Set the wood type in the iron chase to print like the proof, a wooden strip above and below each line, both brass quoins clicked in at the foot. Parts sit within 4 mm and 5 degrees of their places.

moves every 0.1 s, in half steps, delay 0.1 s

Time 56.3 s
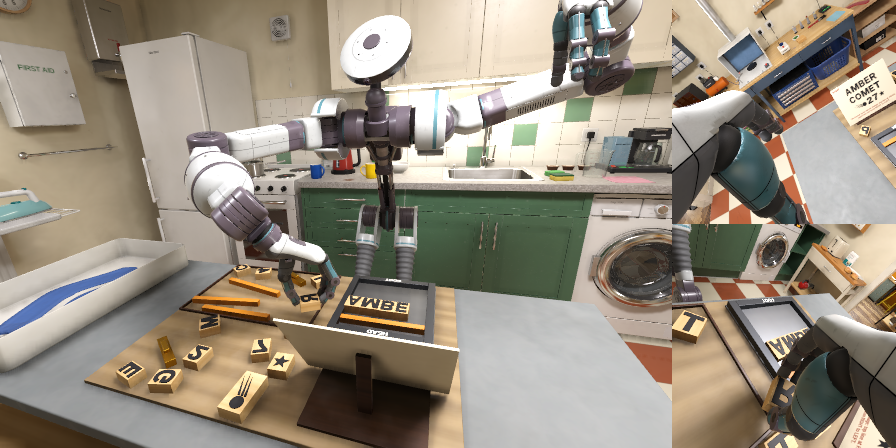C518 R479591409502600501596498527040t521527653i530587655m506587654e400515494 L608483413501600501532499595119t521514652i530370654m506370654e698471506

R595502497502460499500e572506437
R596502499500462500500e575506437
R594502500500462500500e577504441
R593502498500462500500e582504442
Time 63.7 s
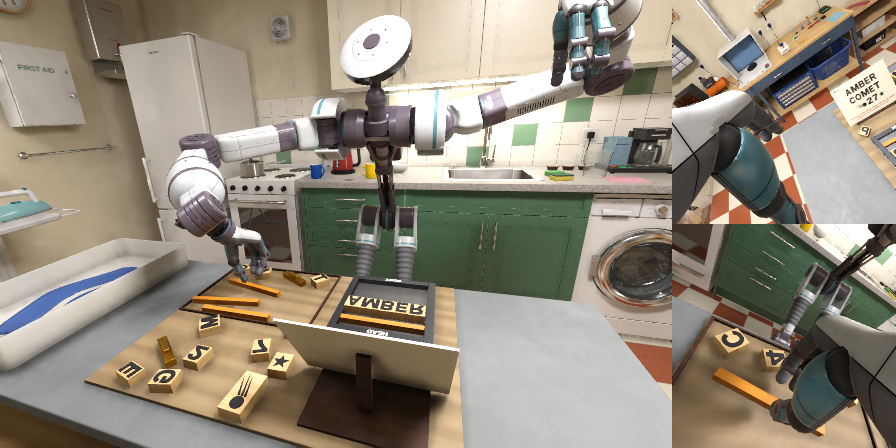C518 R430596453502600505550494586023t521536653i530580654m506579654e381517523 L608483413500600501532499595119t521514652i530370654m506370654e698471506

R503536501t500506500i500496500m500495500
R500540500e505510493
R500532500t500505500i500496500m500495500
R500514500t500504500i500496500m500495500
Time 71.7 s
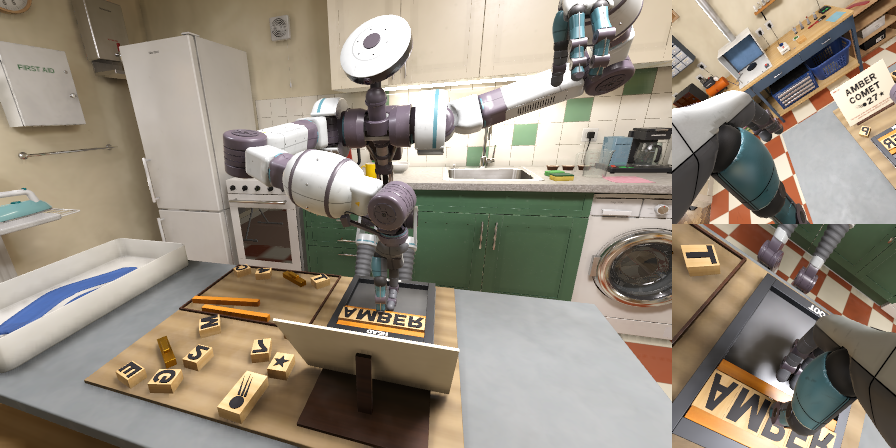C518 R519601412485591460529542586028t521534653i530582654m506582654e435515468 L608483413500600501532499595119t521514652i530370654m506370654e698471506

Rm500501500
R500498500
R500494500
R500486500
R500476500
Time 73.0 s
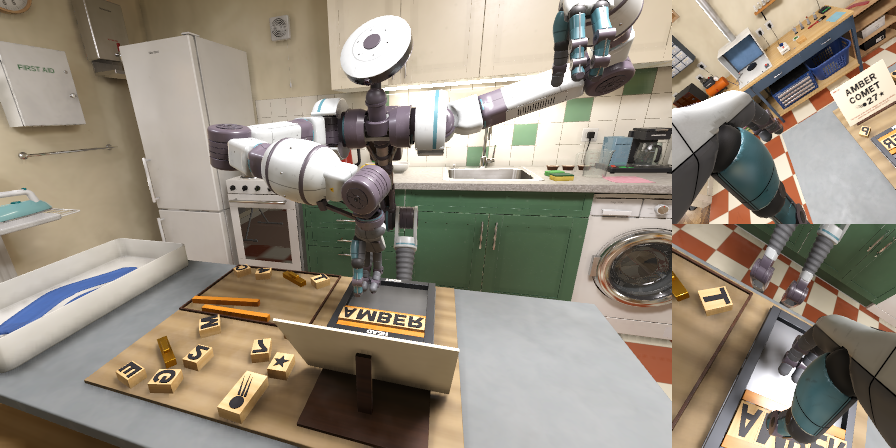C518 R504592422484594469540535585052t521522653i530594655m506595654e416510479 L608483413500600501532499595119t521514652i530370654m506370654e698471506

R404494558510514494500e416500570
R404496558511514496500e419500576
R404496558511514496500e424500577
R406496557509514495500e427500582
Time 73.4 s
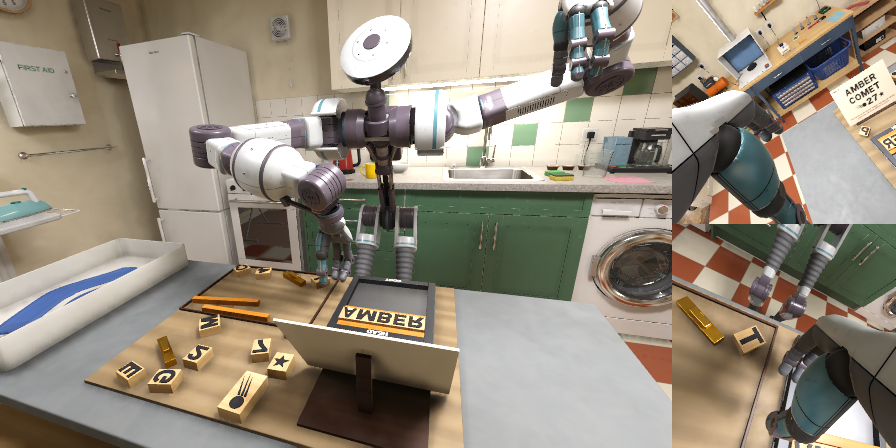C518 R484591434485596477550527582053t521522653i530594655m506595654e399510495 L608483413500600501532499595119t521514652i530370654m506370654e698471506

R404500558510514494500e430504588
R403496557510514494500e437500588
R404500558510514494500e443502590
R404502558509514495500e446502592
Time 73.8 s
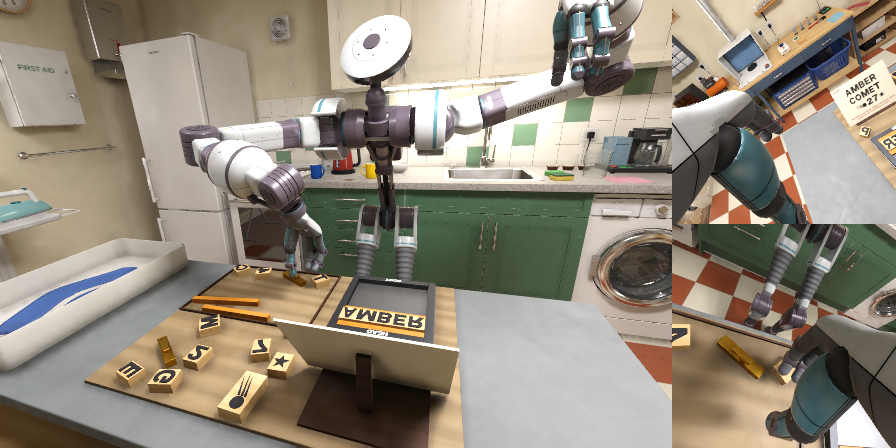C518 R464591447488598485559520578053t521522653i530594655m506595654e385510514 L608483413500600501532499595119t521514652i530370654m506370654e698471506

R404502558509514495500e449500597
R404502558510514494500e455502596
R404504558509514492500e462500595
R404506558508514493500e466502595
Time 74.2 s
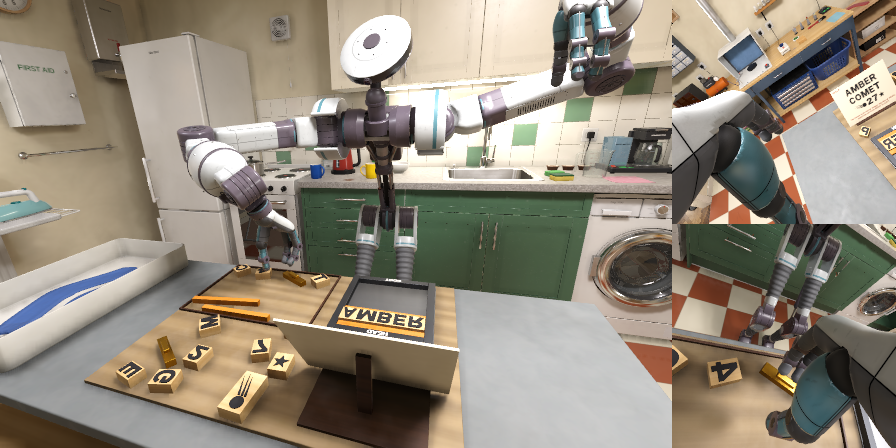C518 R447591458491599491566513574053t521522653i530594655m506595654e377510529 L608483413500600501532499595119t521514652i530370654m506370654e698471506

R404506558509514495500e471500592
R407508559509514495500e477500586
R415508552508514493500e482500579
R430510544507514492500e489502561
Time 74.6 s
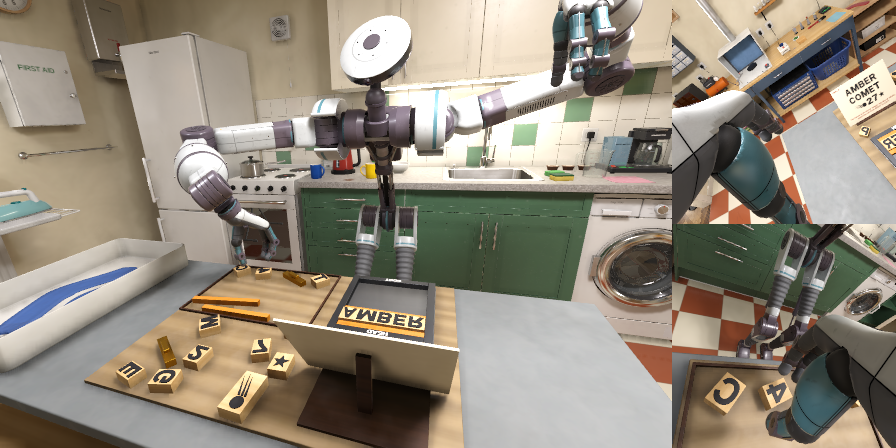C518 R427592471495600497574506567053t521522653i530594655m506595654e371510549 L608483413500600501532499595119t521514652i530370654m506370654e698471506

R448514529508512493500
R467518519506510494500
R483520510503506498500
hold
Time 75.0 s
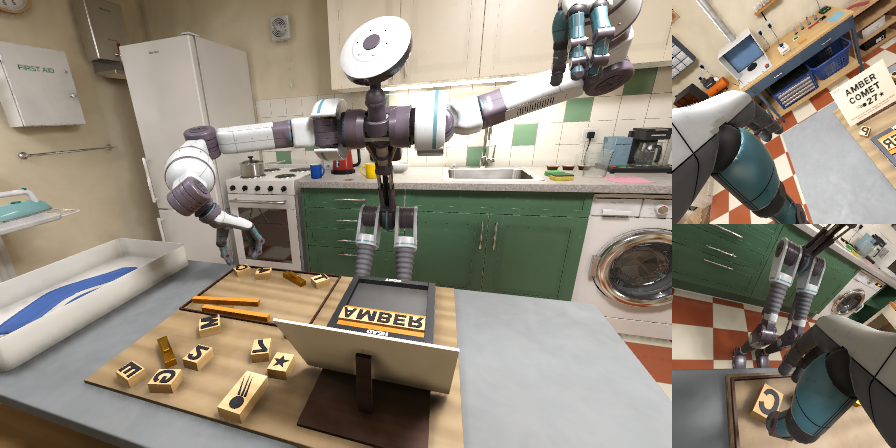C518 R415596479502600502580498559053t521522653i530594655m506595654e369512560 L608483413500600501532499595119t521514652i530370654m506370654e698471506

R500502500
hold
R500500500
R500504500502502499500
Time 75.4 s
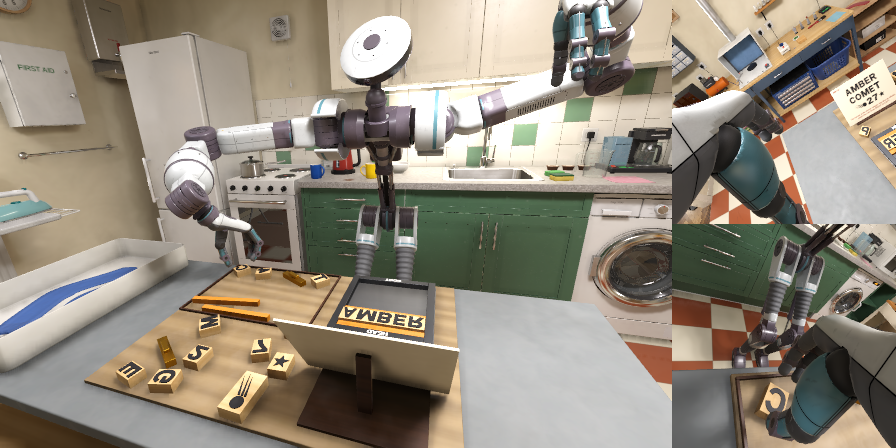C518 R415596479501600502581498559053t521522653i530594655m506595654e369512560 L608483413500600501532499595119t521514652i530370654m506370654e698471506

R499516498
R499526498502502499500t500503500i500497500m500497500
R500530500t500505500i500495500m500495500
R500526500t500505500m500495500
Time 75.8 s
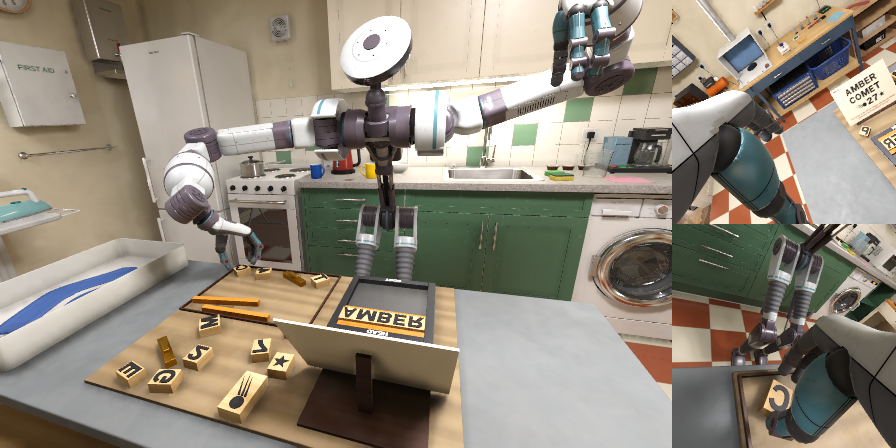C518 R415600479502600503581497558050t521523653i530593655m506593654e369513559 L608483413501600501532499595119t521514652i530370654m506370654e698471506

R500518500t500504500i500495500m500495500
R498510501t500503500i500495500m500496500
Rt500503500i500498500m500499500
Rt501510498i500494499m500498499
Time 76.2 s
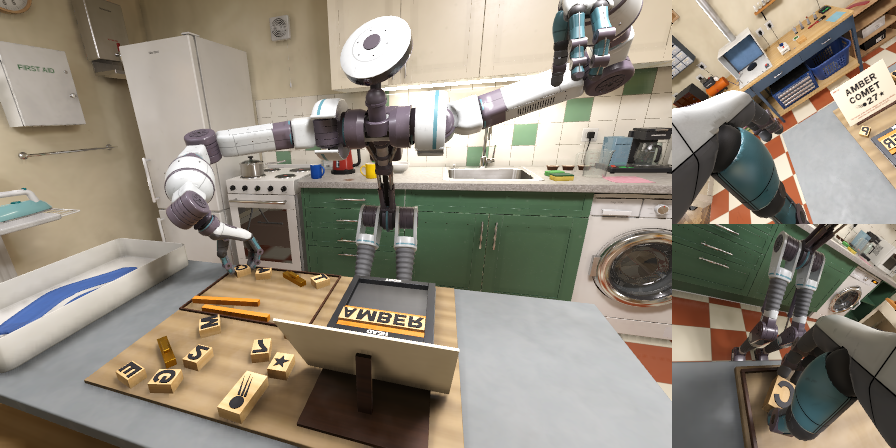C518 R415603479502600503581497558042t521526653i530588655m505589655e370514558 L609483413500600501532499595119t521514652i530370654m506370654e698471506

R500502500t502517496i500491497m500496498
hold
Rt501517497i499488498m501493499
hold
R500494500
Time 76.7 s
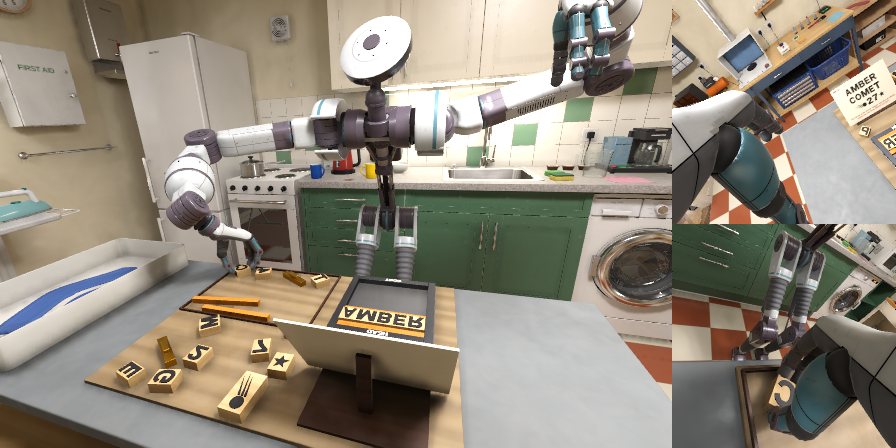C518 R415603479502600503581497558040t521528653i530588654m506588654e370514558 L608483413500600501532499595119t521514652i530370654m506370654e698471506

R500486500m500494498
R500470500
R500458500
R505460497500510500500e498484513
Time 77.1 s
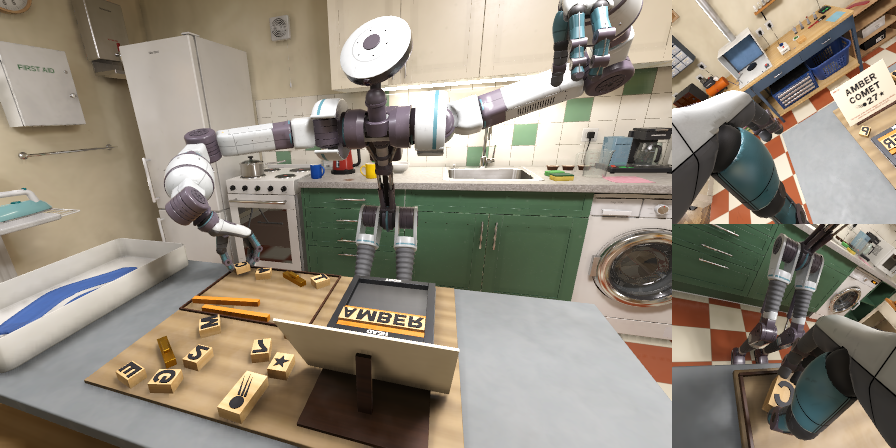C518 R415598479502600503581497558040t521527653i529587655m506588654e369513559 L608483413500600501532499595119t521514652i530370654m506370654e698471506

R514474492500526500500e498488517
R531484482500540500500e498492517
R547492474500550500500e498500517
R565494464500556500500e499500510
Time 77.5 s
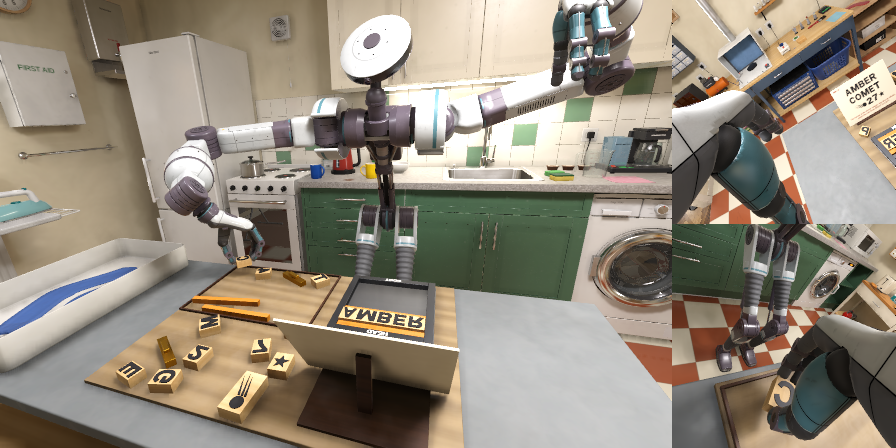C518 R421594475502600503593498536040t521527653i529587655m506588654e369511562 L608483413500600501532499595119t521514652i530370654m506370654e698471506

R575494458499558498500e498498505
R585494455497558499500
R585494455497558499500
R585494455497558499500
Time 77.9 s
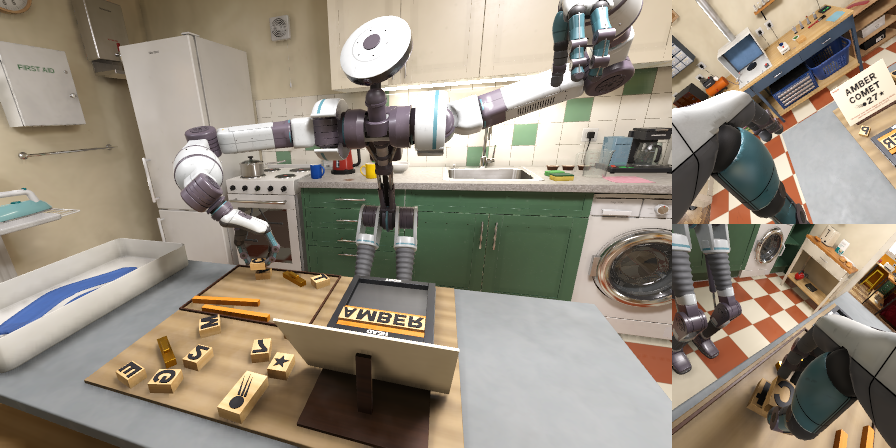C518 R437593466501600502600499495040t521527653i529587655m506588654e369511562 L608483413501600501532499595119t521514652i530370654m506370654e698471506

R585498455497558499500e500494488
R585498455497558499500e501490481
R583498456496556500500e504490470
R579500460497552499500e504492466
